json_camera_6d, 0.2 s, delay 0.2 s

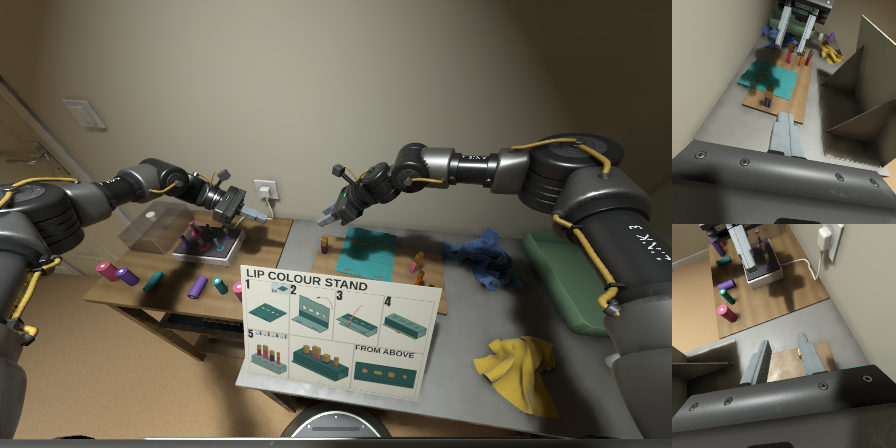R -33 -20 665, -68 36 64, 27 -69 67, 38. L -220 -17 683, 88 39 27, -11 71 -69, 0. Base. Camera 1480, 0 -70 -72
{"right": {"position": [-0.033, -0.020, 0.665], "rotation": [-0.682, -0.630, -0.372, 0.270, -0.690, 0.672], "gripper": 0.038}, "left": {"position": [-0.220, -0.017, 0.683], "rotation": [0.459, -0.584, -0.669, -0.106, 0.712, -0.694], "gripper": 0.000}, "base": [0.000, 0.000, 0.000]}

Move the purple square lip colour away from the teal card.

{"right": {"position": [-0.033, -0.010, 0.676], "rotation": [-0.682, -0.629, -0.373, 0.270, -0.690, 0.671], "gripper": 0.038}, "left": {"position": [-0.219, -0.007, 0.695], "rotation": [0.460, -0.583, -0.670, -0.106, 0.713, -0.693], "gripper": 0.000}, "base": [0.000, 0.000, 0.000]}
